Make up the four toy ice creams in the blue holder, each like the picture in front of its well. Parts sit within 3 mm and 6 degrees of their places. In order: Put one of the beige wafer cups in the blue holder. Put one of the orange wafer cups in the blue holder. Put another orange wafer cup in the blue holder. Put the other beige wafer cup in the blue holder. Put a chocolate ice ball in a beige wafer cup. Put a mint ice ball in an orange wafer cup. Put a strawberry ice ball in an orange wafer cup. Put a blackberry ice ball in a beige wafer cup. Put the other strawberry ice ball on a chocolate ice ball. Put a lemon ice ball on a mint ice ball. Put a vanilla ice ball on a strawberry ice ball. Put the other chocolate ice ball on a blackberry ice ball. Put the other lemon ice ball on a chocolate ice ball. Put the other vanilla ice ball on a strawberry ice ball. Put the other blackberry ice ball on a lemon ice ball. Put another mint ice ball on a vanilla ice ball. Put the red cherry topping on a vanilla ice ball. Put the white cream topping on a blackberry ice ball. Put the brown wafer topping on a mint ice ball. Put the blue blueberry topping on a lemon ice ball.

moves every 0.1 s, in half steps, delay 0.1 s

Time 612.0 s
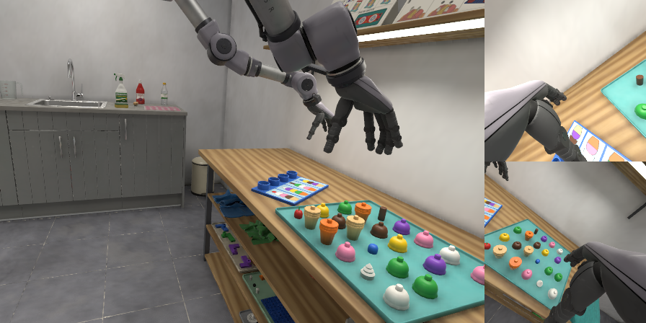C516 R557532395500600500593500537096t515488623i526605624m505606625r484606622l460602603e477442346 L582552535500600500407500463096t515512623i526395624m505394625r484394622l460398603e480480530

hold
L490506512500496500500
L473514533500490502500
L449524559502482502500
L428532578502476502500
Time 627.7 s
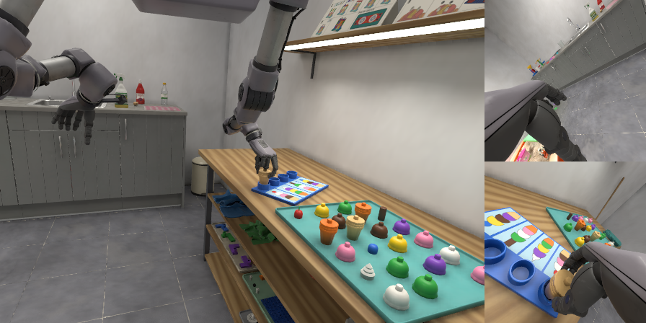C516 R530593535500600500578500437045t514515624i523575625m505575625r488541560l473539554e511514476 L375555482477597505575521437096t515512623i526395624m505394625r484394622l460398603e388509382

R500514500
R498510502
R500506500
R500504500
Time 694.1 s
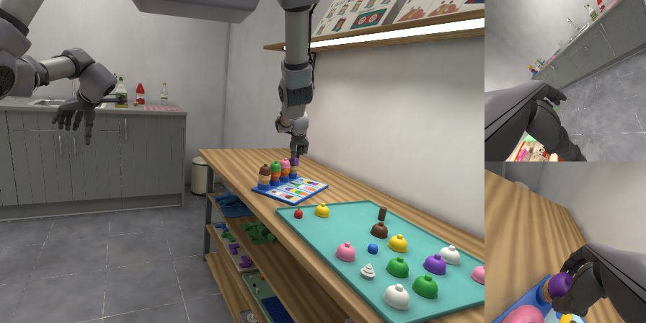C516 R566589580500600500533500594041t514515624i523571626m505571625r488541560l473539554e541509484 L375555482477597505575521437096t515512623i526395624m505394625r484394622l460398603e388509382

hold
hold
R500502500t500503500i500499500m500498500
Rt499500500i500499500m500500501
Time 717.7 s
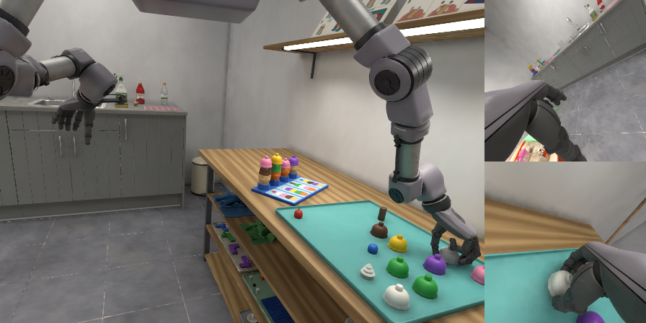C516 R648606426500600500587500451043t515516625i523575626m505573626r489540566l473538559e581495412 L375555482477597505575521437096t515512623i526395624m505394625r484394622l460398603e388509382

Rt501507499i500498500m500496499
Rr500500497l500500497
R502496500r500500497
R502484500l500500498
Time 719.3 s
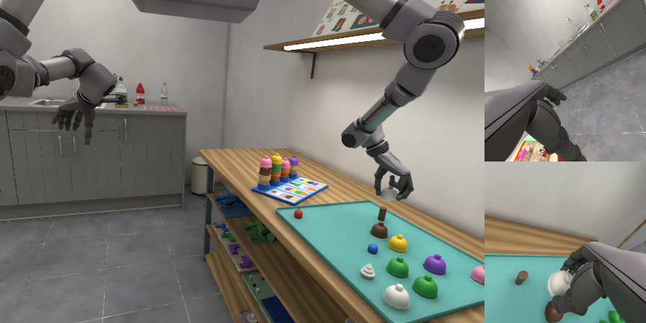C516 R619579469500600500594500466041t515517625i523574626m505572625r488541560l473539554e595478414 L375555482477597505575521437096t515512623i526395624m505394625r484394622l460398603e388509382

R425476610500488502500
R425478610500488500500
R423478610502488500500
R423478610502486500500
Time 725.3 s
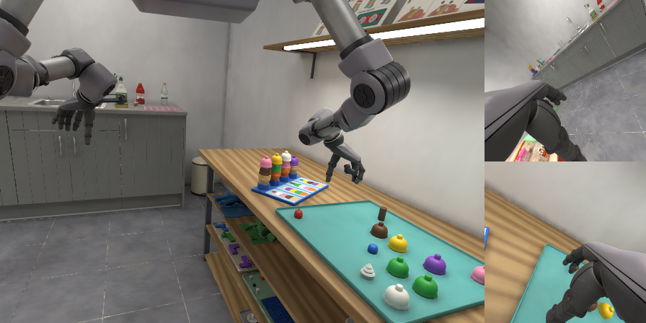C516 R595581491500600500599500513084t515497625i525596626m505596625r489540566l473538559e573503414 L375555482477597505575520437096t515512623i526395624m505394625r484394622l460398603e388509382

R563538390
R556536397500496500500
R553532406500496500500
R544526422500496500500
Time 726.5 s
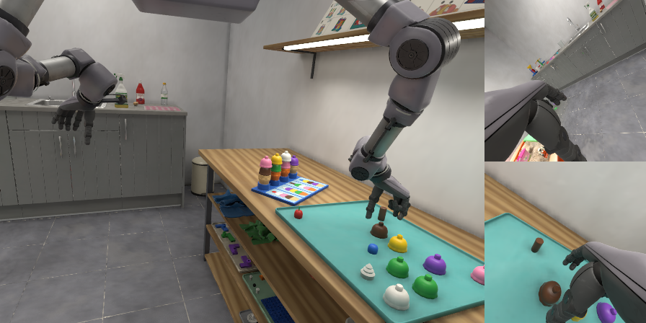C516 R614593456500600500598500519084t515497625i525596626m505596625r489540566l473538559e582484398 L375555482477597505575521437096t515512623i526395624m505394625r484394622l460398603e388509382

hold
hold
R498524498t500502500i500498500m500497500
R495546497t500505500i499495500m500493500
R494554499t500508500i499492500m500490500
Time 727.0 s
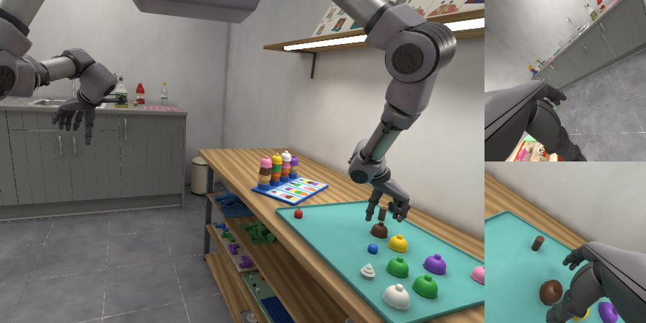C516 R614597456500600500598500519081t515499625i525595626m505594625r489540566l473538559e581486398 L376555482477597505575521437096t515512623i526395624m505394625r484394622l460398603e388509382

R498546500t500510500i499490500m500489500
R500532500t500510500i499490500m500489500
R500518500t500509500i499490500m500489500
R500508500t500509500i499490500m500489500
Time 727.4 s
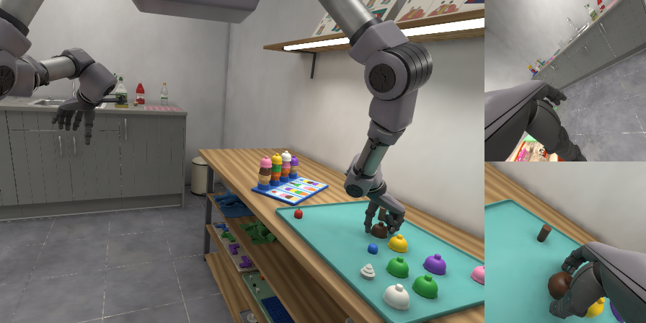C516 R613606456500600500598500519056t515510625i524583626m505580625r489540566l473538559e574495401 L375555482477597505575521437096t515512623i526395624m505394625r484394622l460398603e388509382

R500504500t500509500i499490500m500495500
Rt500509500i499494500m500495500
Rt500500499i500498499m500498499
Rt501503499i500497499m500496499r500500499l500500499
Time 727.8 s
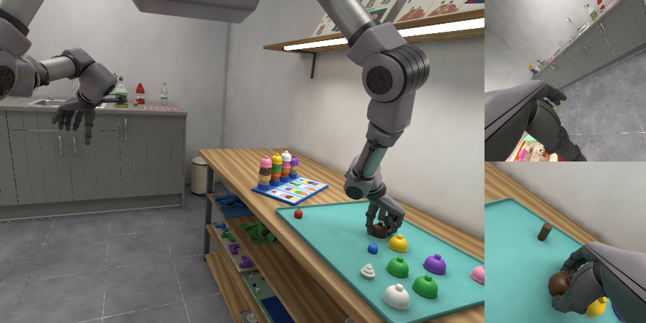C516 R613606456500600500598500519042t515517625i523574626m505574626r489540566l473538559e573496401 L375555482477597505575521437096t515512623i526395624m505394625r484394622l460398603e388509382

Rr500500497l500500497
Rt500506500i500497500m500496500
Rr500500497l500500498
R500496500t500506499r500501498l500501498
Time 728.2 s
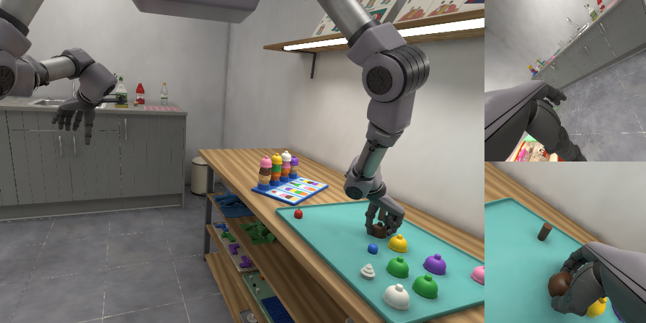C516 R613606456500600500598500519042t515516625i523573625m505572626r489540563l473538557e573496401 L375555482477597505575521437096t515512623i526395624m505394625r484394622l460398603e388509382

R500478500m500497499r500501498
R500456502
R499430508
R492418524500498500500
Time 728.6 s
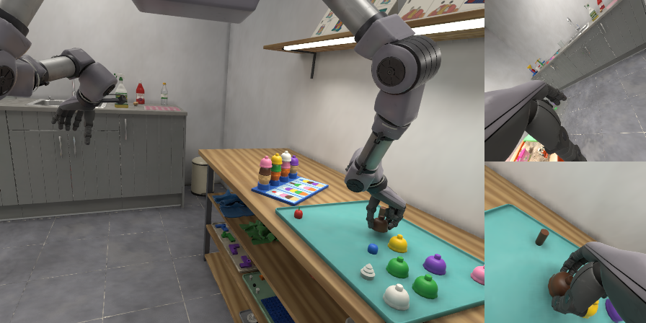C516 R613601456500600500598500519041t515516624i523573626m505572626r489541561l473539555e576492399 L375555482477597505575521437096t515512623i526395624m505394625r484394622l460398603e388509382

R476428563500494500500
R460448598500492500500
R451460620500490500500
R455466617500490500500
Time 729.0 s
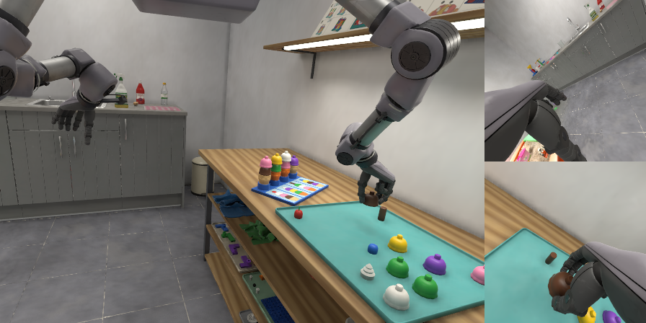C516 R607586471500600500597500523041t515516624i523573626m505572626r489541561l473539555e585484401 L375555482477597505575521437096t515512623i526395624m505394625r484394622l460398603e388509382

R455466619500490500500
R455466617500490500500
R453468619500490500500
R453470617500490500500
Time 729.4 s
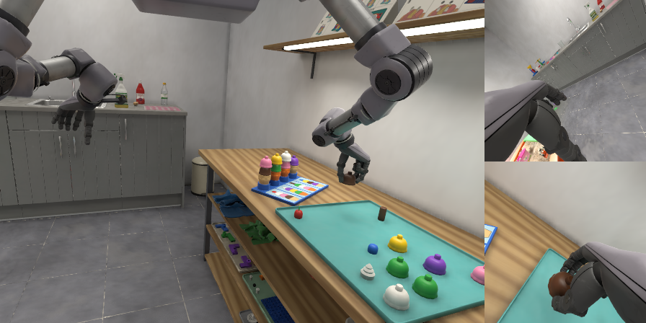C516 R598578497500600500595500531041t515516624i523573626m505572626r489541561l473539555e581495412 L375555482477597505575521437096t515512623i526395624m505394625r484394622l460398603e388509382

R453470619500490500500
R453470619502490500500
R453472619502492500500
R455474617500492500500
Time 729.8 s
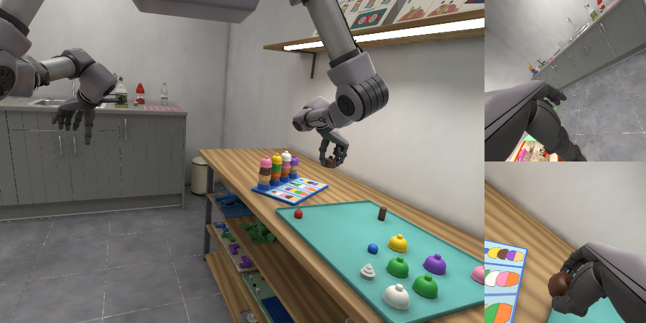C516 R587572523500600500593500537041t515516624i523573626m505572626r489541561l473539555e570509429 L375555482477597505575521437096t515512623i526395624m505394625r484394622l460398603e388509382

R453474619500490500500
R453476619502490498500
R453478619502490500500
R455480617500490500500
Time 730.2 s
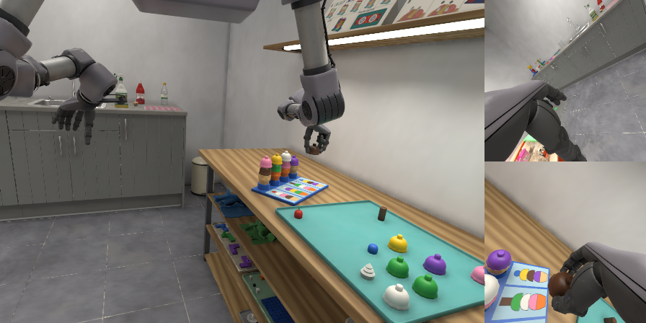C516 R579567545500600500590500543041t515516624i523573626m505572626r489541561l473539555e555516452 L375555482477597505575521437096t515512623i526395624m505394625r484394622l460398603e388509382

R458488611500490500500
R460498600502492500500
R469506578502494500500
R477510559502496500500
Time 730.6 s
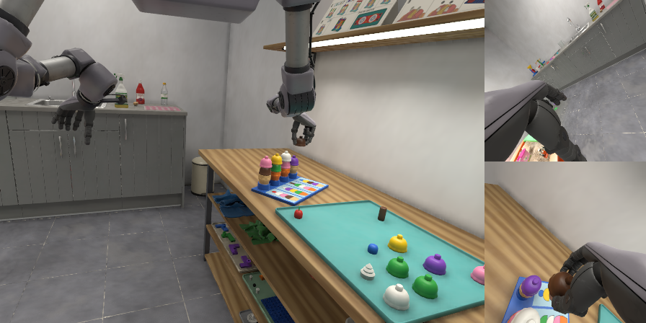C516 R569565570500600500587500549041t515516624i523573626m505572626r489541561l473539555e541514475 L375555482477597505575521437096t515512623i526395624m505394625r484394622l460398603e388509382

R488512535
R494512515502498500500
R499508506
R498506502
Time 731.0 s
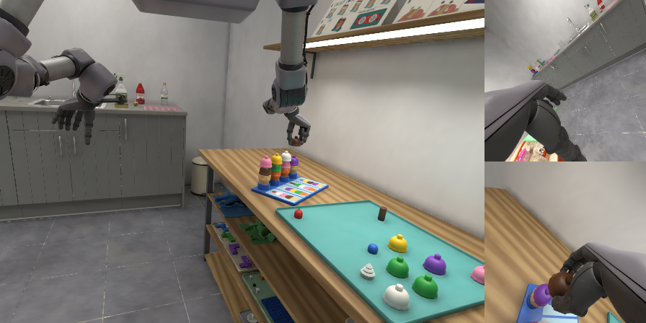C516 R566567578500600500586500552041t515516624i523573626m505572626r489541561l473539555e536510484 L375555482477597505575521437096t515512623i526395624m505394625r484394622l460398603e388509382

hold
hold
R502500500
hold
hold
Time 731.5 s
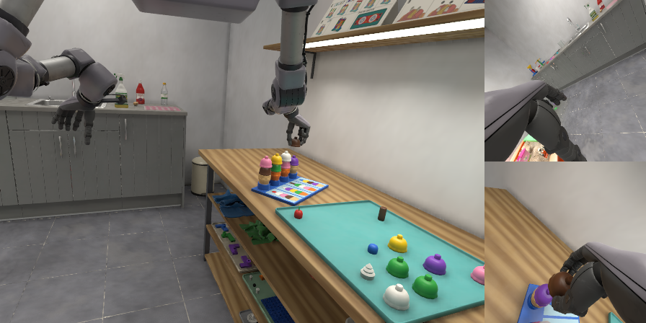C516 R566568579500600501586500552041t515516624i523573626m505572626r489541561l473539555e536510484 L375555482477597505575521437096t515512623i526395624m505394625r484394622l460398603e388509382

hold
R502522502
R507544503498500500500
R504546501
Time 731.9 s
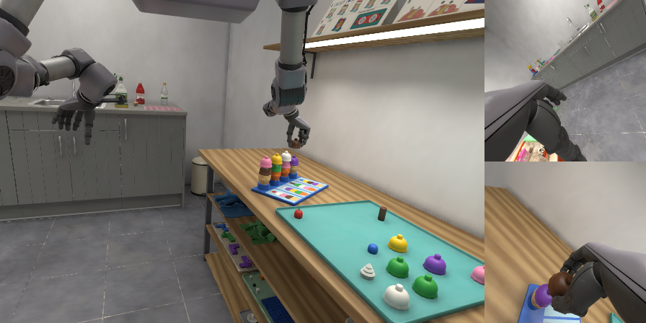C516 R566571579500600500586500551041t515516624i523573626m505572626r489541561l473539555e536509485 L375555482477597505575521437096t515512623i526395624m505394625r484394622l460398603e388509382

R502536502
R500530500
R500522500
R500516500
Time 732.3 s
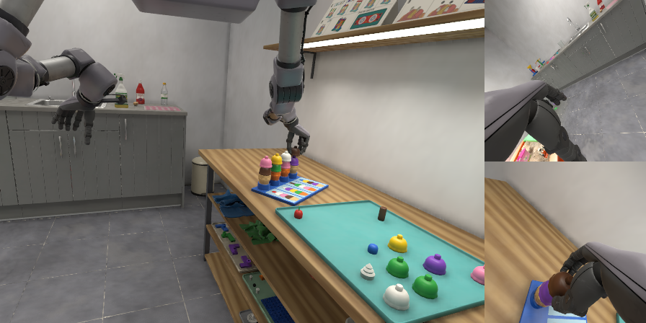C516 R567578579500600500586500552041t515516624i523573626m505572626r489541561l473539555e534508488 L375555482477597505575521437096t515512623i526395624m505394625r484394622l460398603e388509382

R500514500
R500512500
R500506500
R500502500
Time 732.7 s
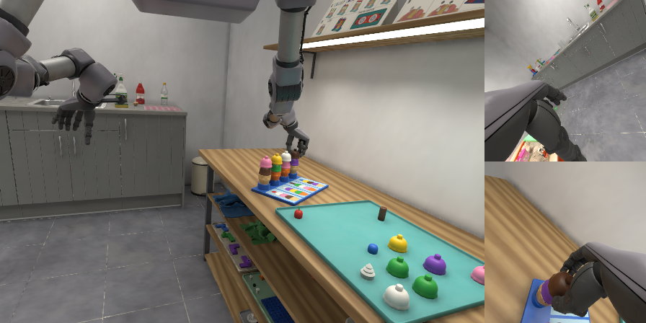C516 R567581579500600500586500552041t515516624i523573626m505572626r489541561l473539555e534507490 L375555482477597505575521437096t515512623i526395624m505394625r484394622l460398603e388509382

hold
hold
R500502500t500504500i500499500r500500499l500500499
Rt500501500m500499500r500500499l500500499
R500504500t500499500i500501500m500501500r500500501l500500501
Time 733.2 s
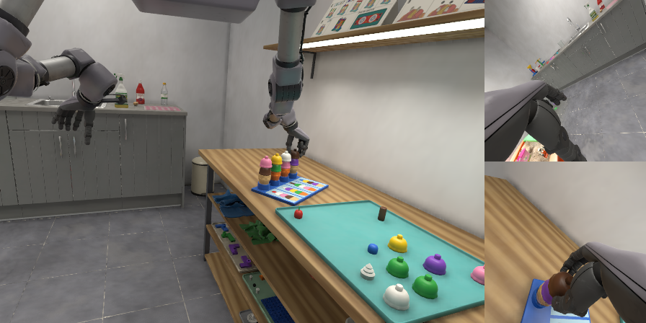C516 R567582579500600500586500552042t515515624i523573626m505572625r488541560l473539554e534507490 L375555482477597505575521437096t515512623i526395624m505394625r484394622l460398603e388509382

Rr500500501l500500501
R500498498i500502500m500501500
R500490498t500499500m500501500
R502474500t500497500i500503500m500503500
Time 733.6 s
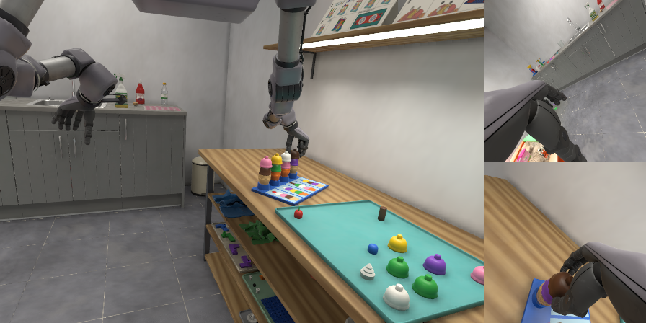C516 R567581579500600500586500552045t515514624i523574626m505574626r489541561l473539555e534507490 L375555482477597505575521437096t515512623i526395624m505394625r484394622l460398603e388509382

R502458500t500494500i501508500m500509500r500500501l500500501
R504438489500502500500t500492500i501511500m500511500r500499503l500499503
R509428472500506500500t500490500i501512500m500512500r500499504
R525446433500514500500t500490500i501511500m500511500l500499503
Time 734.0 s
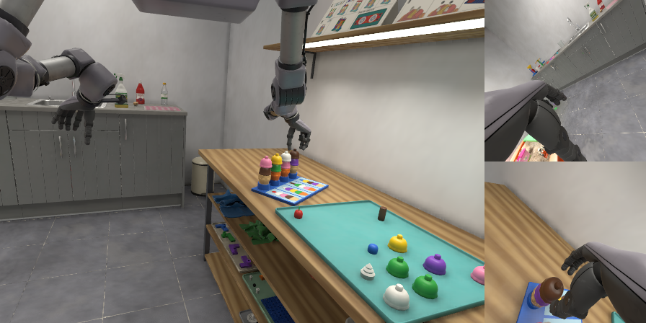C516 R567571578500600500586500550061t515507624i524584626m505583626r489540563l473538557e536509485 L375555482477597505575521437096t515512623i526395624m505394625r484394622l460398603e388509382

R539478396500522500500t500489500i501510500m500511500r500500502
R545504373498526500500t500493500
R547514372498528500500t500498500r500500501
R548518376498528500500
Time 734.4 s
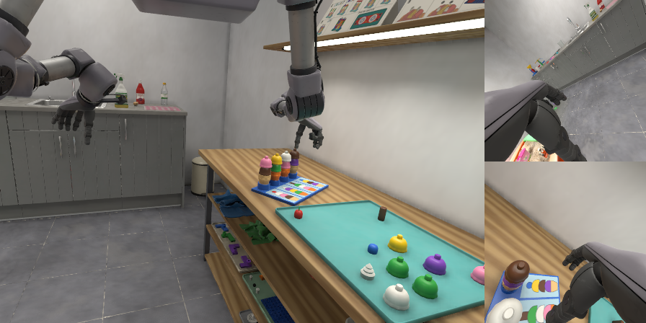C516 R575566556500600500593500536085t515496624i525595626m505596626r489540565l473538559e546516467 L375555481477597505575520437096t515512623i526395624m505394625r484394622l460398603e388509382

R548522374498528500500
R546526377500526500500t500501500
R546526377500526500500
R546526377498526500500
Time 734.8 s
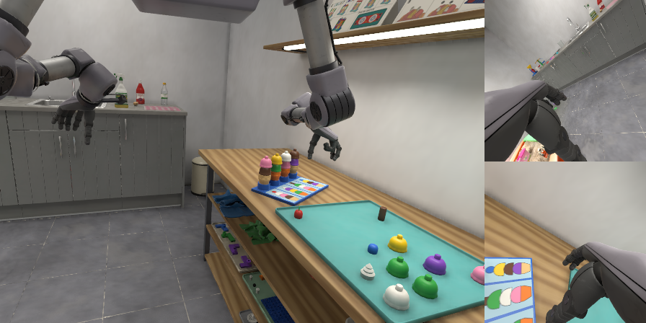C516 R584570532500600501598500519084t515497624i525595626m505596626r489540566l473538559e559516445 L375555482477597505575520437096t515512623i526395624m505394625r484394622l460398603e388509382

R546526377498526500500
R546526379498526500500
R546528379498526500500
R546528377500526500500
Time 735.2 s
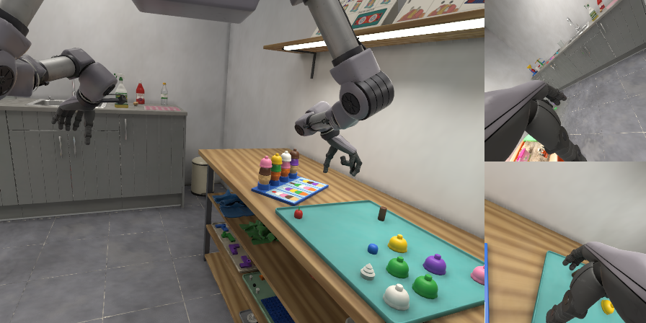C516 R595577502500600500600500497083t515497624i525595626m505596626r489540566l473538559e571507426 L375555482477597505575520437096t515512623i526395624m505394625r484394622l460398603e388509382

R543528381500526500500
R545530381498526500500
R544530379498526500500
R545530381500526500500
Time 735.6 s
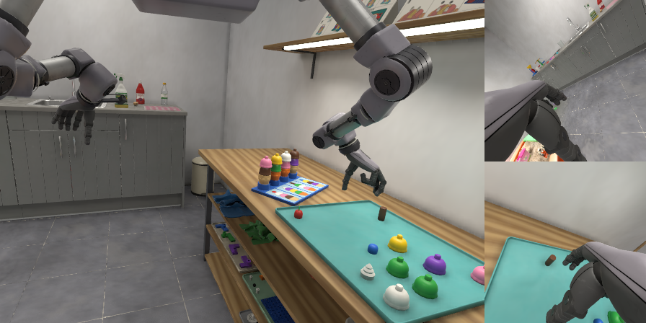C516 R603582479500600500598500480083t515497624i525595626m505596626r489540566l473538559e581495412 L375555482477597505575521437096t515512623i526395624m505394625r484394622l460398603e388509382

R544532379500526500500
R542530387500524500500
R536526401500522500500
R531520418498518500500
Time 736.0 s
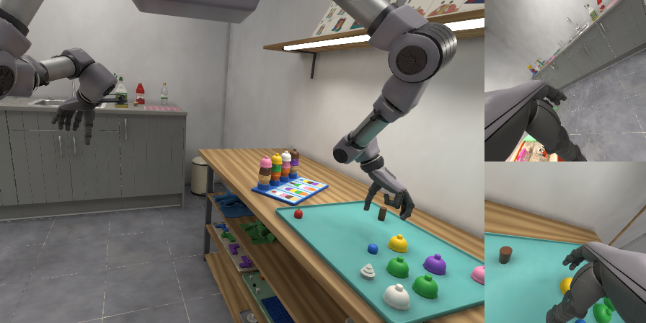C516 R614590451500600501592500460083t515497624i525595626m505596626r489540566l473538559e585485403 L375555482477597505575521437096t515512623i526395624m505394625r484394622l460398603e388509382

R522516437498512500500
R516510461500508500500
R508506474500506500500
R504504489
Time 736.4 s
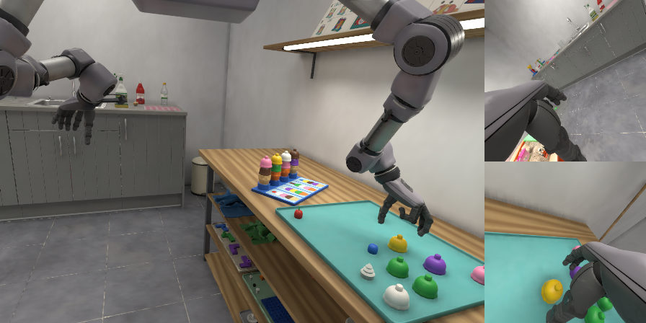C516 R618593438500600500588500452083t515497624i525595626m505596626r489540566l473538559e585482399 L375555481477597505575521437096t515512623i526395624m505394625r484394622l460398603e388509382

R501502496
hold
R500500500
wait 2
R500524500t500503500i500498500m500497500
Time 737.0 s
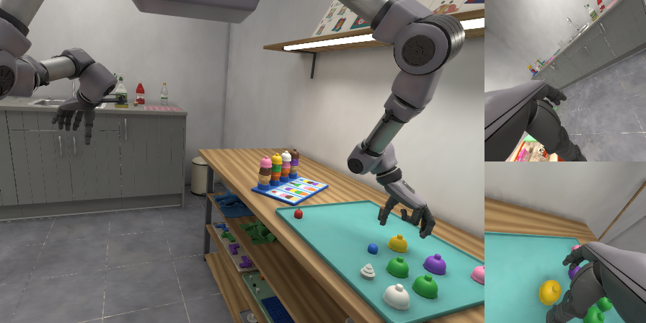C516 R619593437500600500587500451083t515497624i525595626m505596626r489540566l473538559e585482399 L375555482477597505575521437096t515512623i526395624m505394625r484394622l460398603e388509382

R498548500t500507500i500495500m500494500
R494554503t500509500i499492500m500491500
R498548500t500510500i499490500m500490500
R500532500t500511500i499490500m500489500
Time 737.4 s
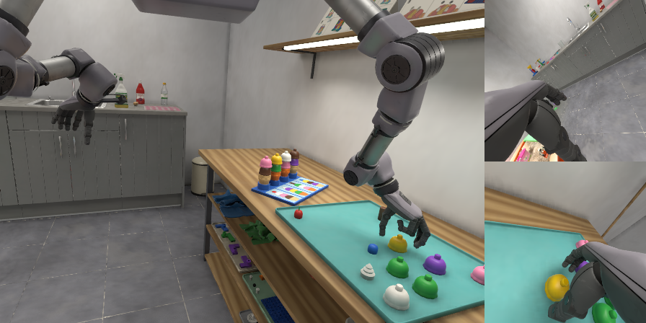C516 R618603438500600500587500451068t515505625i524589626m505589626r489540566l473538559e578490400 L375555482477597505575521437096t515512623i526395624m505394625r484394622l460398603e388509382

R500518500t500511500i499490500m500489500
R500508500t500510500i499490500m500489500
R500504500t500509500i499490500m500494500
Rt500502500i499494500m500494500
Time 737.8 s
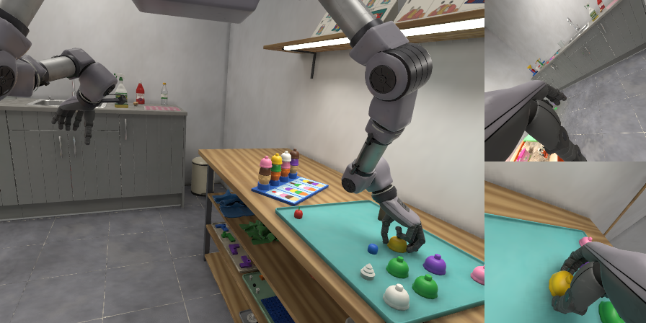C516 R618606437500600500587500451043t515517625i523576626m505575626r489540566l473538559e575495402 L375555482477597505575521437096t515512623i526395624m505394625r484394622l460398603e388509382

Ri500498499m500498499
Rt501504499i500498499m500497499r500501498l500500498
Rm500499499r500500497
Rt501507499i500496499m500497499r500500497l500500497
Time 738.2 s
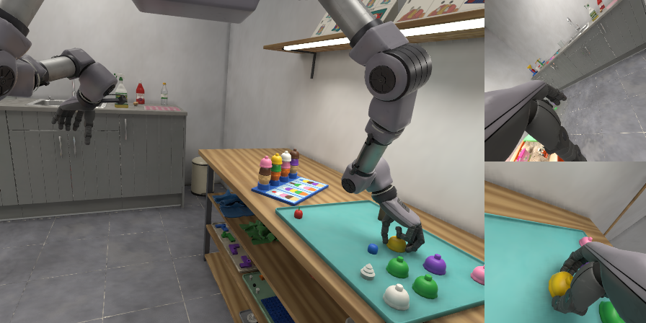C516 R618606438500600500587500451042t515517625i523574625m505573625r489540565l473538558e575495402 L375555482477597505575521437096t515512623i526395624m505394625r484394622l460398603e388509382

Rr500500497
R500498502
R497480507t500505500i500497500r500501498l500501498
R495462517500498500500
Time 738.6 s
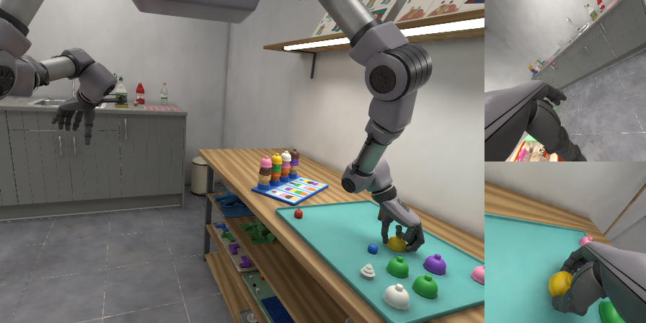C516 R618606438500600500587500451041t515517624i523574625m505573625r489540561l473538556e575495402 L375555482477597505575521437096t515512623i526395624m505394625r484394622l460398603e388509382

R485456545500492500500
R472458576500486500500
R462460600500482500500
R461460606500482500500
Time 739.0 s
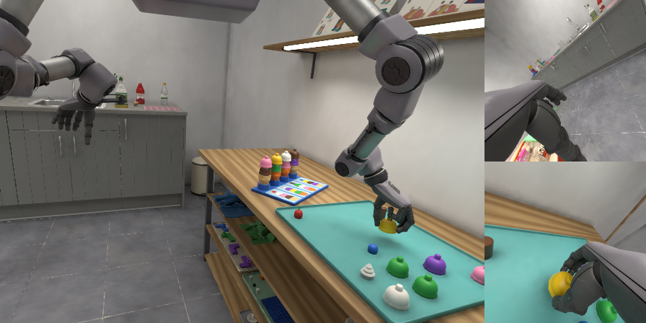C516 R614596450500600500591500458042t515517625i523574625m505573625r488541560l473539554e579491402 L375555482477597505575521437096t515512623i526395624m505394625r484394622l460398603e388509382

R460460612500480500500
R459460616500478500500
R457460617500480500500
R457462615500480500500
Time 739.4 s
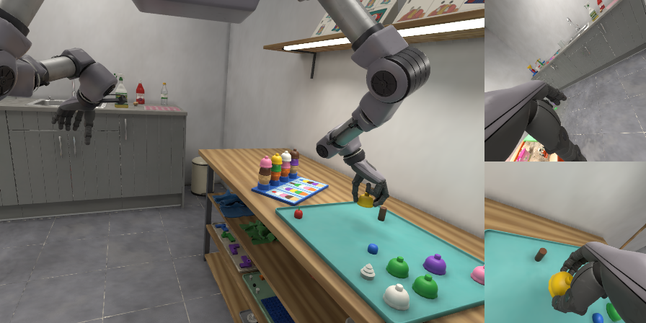C516 R605588474500600500596500472042t515517625i523574625m505573625r488541560l473539554e579496410 L375555482477597505575521437096t515512623i526395624m505394625r484394622l460398603e388509382

R458464611500480500500
R458464613500480500500
R459462615500480500500
R458464613500480500500
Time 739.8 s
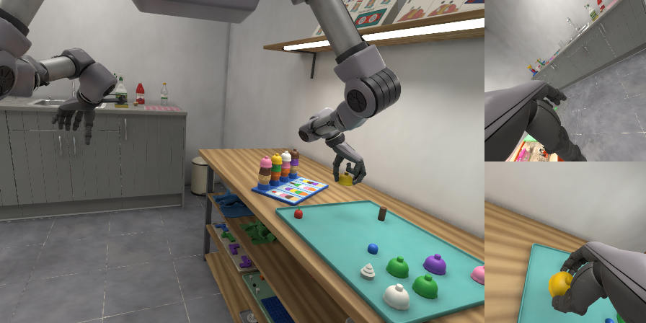C516 R596579499500600500599500487042t515517625i523574625m505573625r488541560l473539554e573506422 L375555482477597505575521437096t515512623i526395624m505394625r484394622l460398603e388509382

R458466615500480500500
R457466617502478500500t501506499r500500499
R457466615502480500500
R457466615500480500500
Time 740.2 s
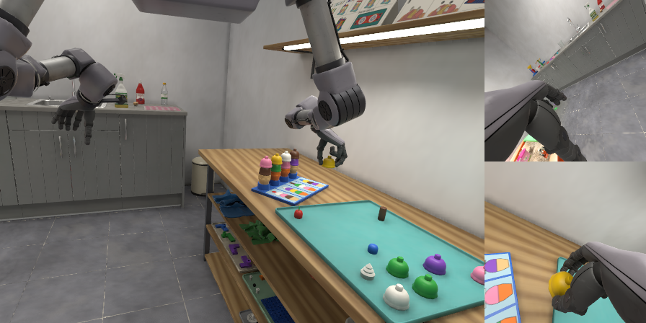C516 R588573521500600500600500500041t515517625i523574625m505573625r488541560l473539554e562514439 L375555482477597505575521437096t515512623i526395624m505394625r484394622l460398603e388509382

R457468617500480500500
R458470615502480500500
R457468615502478500500
R457468615502478500500
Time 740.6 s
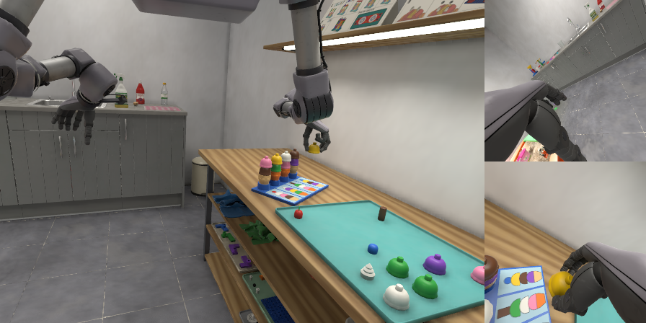C516 R577565549500600500598500518041t515517624i523574626m505573625r488541559l473539554e550517460 L375555481477597505575521437096t515512623i526395624m505394625r484394622l460398603e388509382

R461472606500482500500
R464476597500484500500
R469482582502486500500
R478492561502488500500
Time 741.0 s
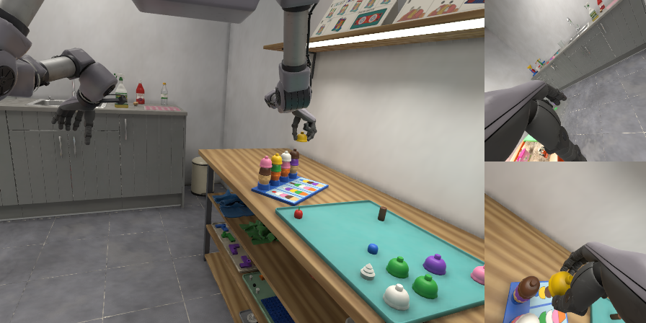C516 R569559572500600499595500531041t515517624i523574626m505573625r488541559l473539554e539512480 L375555482477597505575521437096t515512623i526395624m505394625r484394622l460398603e388509382

R488504535
R493506519502496500500
R497506509
R498504502
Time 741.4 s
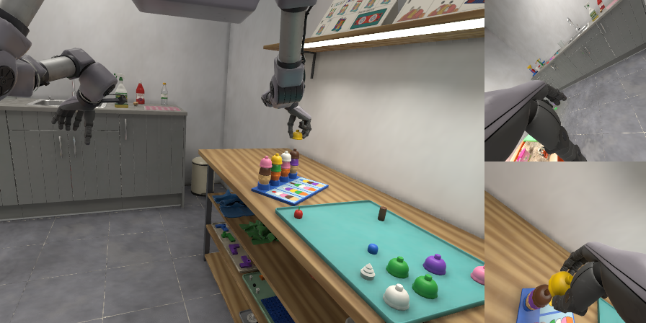C516 R567559578500600500594500535041t515517624i523574626m505573625r488541559l473539554e535508488 L375555482477597505575521437096t515512623i526395624m505394625r484394622l460398603e388509382

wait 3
R500500500
hold
hold
R500522500
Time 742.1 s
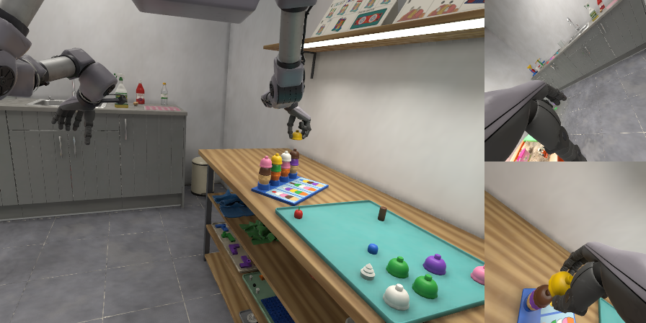C516 R566560579500600500594500535041t515517624i523574626m505573625r488541559l473539554e535508488 L375555482477597505575521437096t515512623i526395624m505394625r484394622l460398603e388509382

R500542500
R500546500
R502538502
R500528502
